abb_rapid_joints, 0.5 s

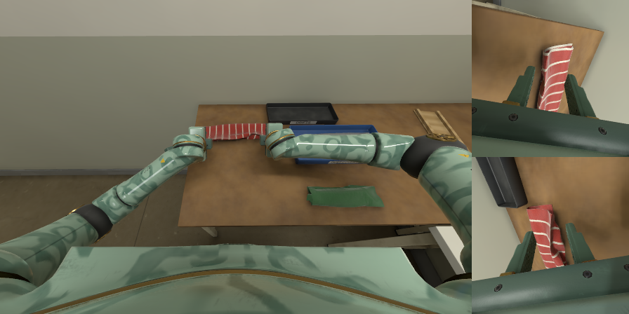R joints 70 34 -95 108 41 -88 25, 539 -127 57, 71 -1 -71, -71 -2 -71, 44. L joints 31 24 -49 112 27 -96 -8, 523 126 58, 71 1 -71, 71 0 71, 44. Torso joints 325. Base. Head 0 58. Camera 140 0 546, 53 0 -85, 0 -100 0
T_ROB_R: MoveAbsJ [70.0,34.3,-95.0,108.5,41.1,-88.2,24.6], vmax, fine, tool0;
T_ROB_R: g_MoveTo 43.9;
T_ROB_L: MoveAbsJ [31.3,24.2,-49.0,111.8,27.5,-96.3,-7.6], vmax, fine, tool0;
T_ROB_L: g_MoveTo 43.8;
Set_torso [324.9];
Set_base [0.0,0.0,0.0];
Set_head [0.1,58.0];

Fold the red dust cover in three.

T_ROB_R: MoveAbsJ [70.4,33.2,-96.2,107.3,39.9,-87.7,25.5], vmax, fine, tool0;
T_ROB_L: MoveAbsJ [31.1,25.2,-49.0,111.4,27.0,-94.4,-7.8], vmax, fine, tool0;
Set_base [0.0,0.1,0.0];
Set_head [0.2,58.0];
